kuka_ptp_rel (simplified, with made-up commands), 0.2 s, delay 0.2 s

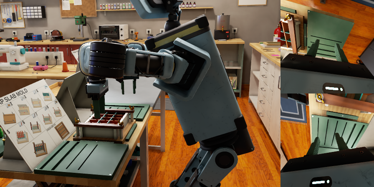R joints 96 60 -76 135 -96 96 -38, 352 -240 135, 0 0 -100, 93 37 0, 50. L joints 139 62 -114 136 -81 82 -109, 347 256 183, -1 0 -100, 0 100 0, 50. Torso joints 445. Base. Camera -27 1306 555, 19 -95 -26, -98 -19 -2

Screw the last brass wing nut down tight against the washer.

R: PTP_REL {A1 -0.39, A2 3.81, A3 1.00, A4 -2.79, A5 0.52, A6 -0.54, A7 -6.49}
